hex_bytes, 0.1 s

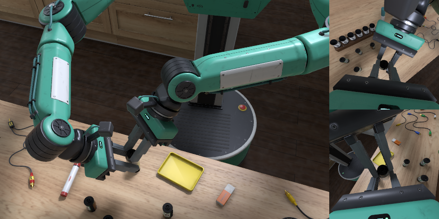R -80 625 366, 68 71 18, 25 1 -97, 30. L -73 585 368, -51 81 -30, -51 0 86, 25. Camera 749, 0 76 65, 100 0 0

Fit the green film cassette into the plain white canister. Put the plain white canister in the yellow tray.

800800800800800800D00800800800800800800AF8
